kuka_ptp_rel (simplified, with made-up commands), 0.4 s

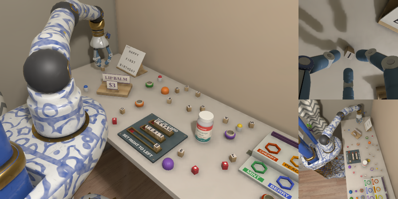R joints -36 78 -36 39 37 71 131, 647 267 780, 0 -1 -100, -47 -88 1, 31, tips 0 -23 147, 20 11 147, -20 12 147. Torso joints 506. Base. Camera -340 -463 1361, 75 34 -56, 42 -91 0

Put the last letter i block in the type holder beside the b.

PTP_REL {A1 0.52, A2 2.57, A3 0.73, A4 -1.61, A5 -0.05, A6 -1.30, A7 -0.90}
GRIP(31.2)
